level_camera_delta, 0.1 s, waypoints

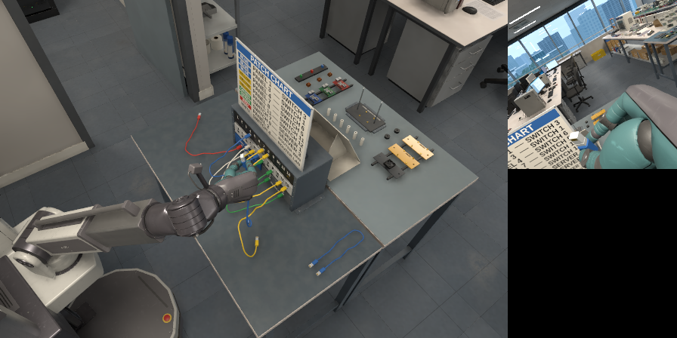R -28 746 568, 0 40 92, 100 1 0, 0, tips 14 41 122, 16 61 122, 7 33 70, -8 29 64, -17 31 56. Base. Camera 1400, 0 80 59, 100 0 0

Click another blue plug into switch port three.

R516461449505512500500t505516493i502486496m500499500r500500499l501500500 B500501500
